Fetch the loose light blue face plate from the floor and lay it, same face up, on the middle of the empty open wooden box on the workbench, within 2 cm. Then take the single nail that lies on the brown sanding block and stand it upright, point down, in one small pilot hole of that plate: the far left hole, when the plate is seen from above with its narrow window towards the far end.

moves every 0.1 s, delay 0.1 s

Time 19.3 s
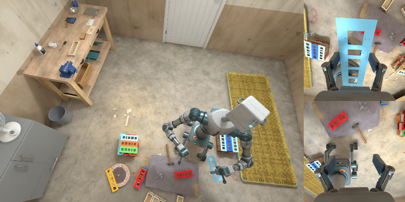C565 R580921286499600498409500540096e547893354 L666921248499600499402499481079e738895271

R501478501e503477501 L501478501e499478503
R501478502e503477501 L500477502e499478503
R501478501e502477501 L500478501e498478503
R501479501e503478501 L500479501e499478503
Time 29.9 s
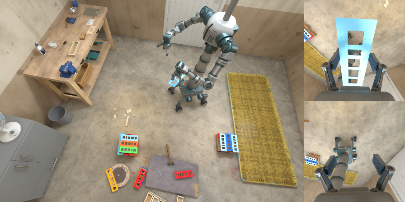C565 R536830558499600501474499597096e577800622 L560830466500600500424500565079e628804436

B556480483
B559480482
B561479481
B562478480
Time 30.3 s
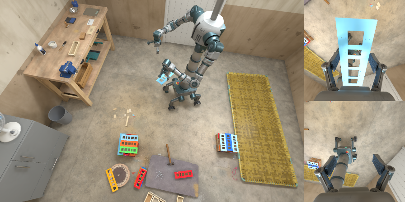C565 R510830566499600501480499598096e555800628 L529830474500600500428500569079e595804440

B564477480
B566477480
B567476479
B568476479
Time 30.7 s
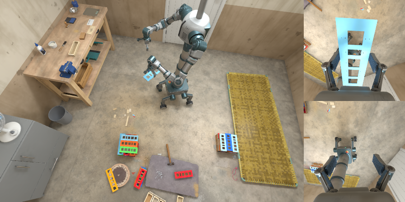C565 R481830578499600501486499599096e530800637 L494830484500600500432500573079e559804447

B569476479
B569476478
B570476478
B570476478
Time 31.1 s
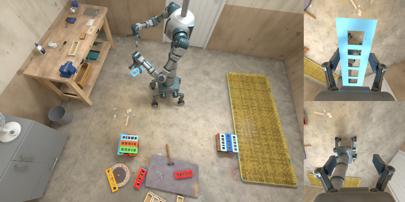C565 R451830592499600501493499600096e504800647 L458830498500600500437500578079e520804456

B569475479
B569475479
B568476479
B567477479
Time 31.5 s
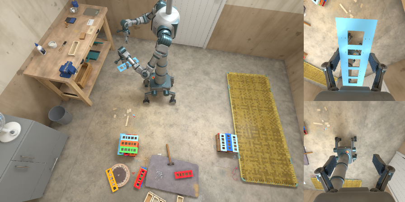C565 R423830608499600501499499600096e479800660 L423830514500600500442500582079e482804468

B565477479
B564477480
B562478481
B560479481
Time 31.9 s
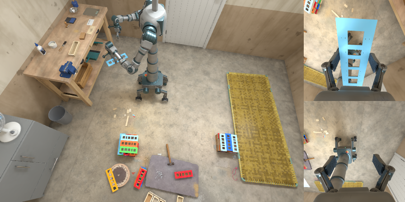C565 R397830625499600501506499600096e457800673 L392830531500600500448500585079e448804481

B558480482
B556481483
B553482484
B549483485
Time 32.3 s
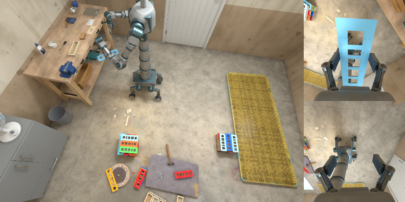C565 R376830641500600501511499599096e438800686 L366830547500600500452500588079e419804494

B546484485
B544485486
B540486488
B536487489
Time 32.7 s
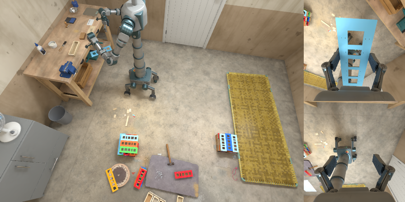C565 R360830654500600501515500599096e424800696 L346830561500600500456500590079e397804506

B533489490
B529490491
B524492492
B520493493
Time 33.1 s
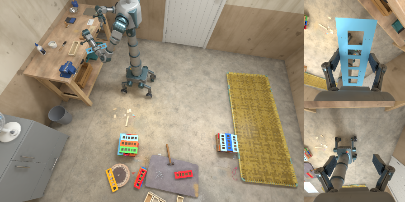C565 R350830664500600500518500598096e415800703 L333830571500600500459500591079e382804514

B517495495
B513496496
B508497497
hold
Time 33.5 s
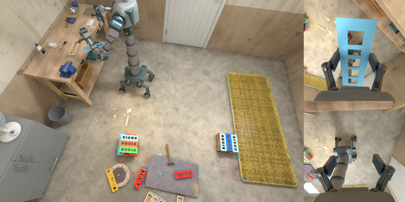C565 R345830668500600501519500598096e411800707 L327830575500600500460500592079e376804518

hold
hold
hold
hold
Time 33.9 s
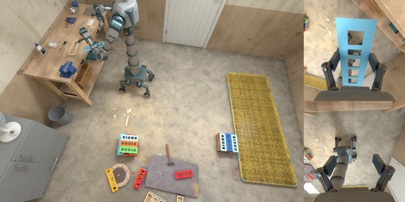C565 R346830668499600501519499598096e411800707 L327830575500600500460500592079e376804518

hold
hold
hold
B502500500
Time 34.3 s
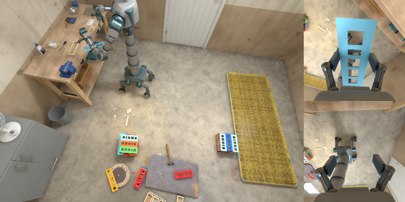C565 R345830668499600501519499598096e411800707 L327830575500600500460500592079e376804518

B509500500
B522501499
B535502499
B546502499
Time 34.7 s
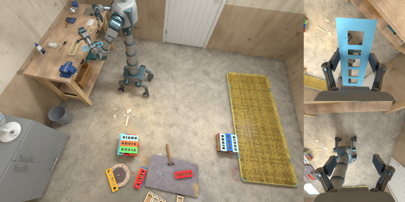C565 R338829669499600501519500598096e402800708 L319829576500600500460500592079e366804519

B554502499
B559502499
B560502499
B557502499
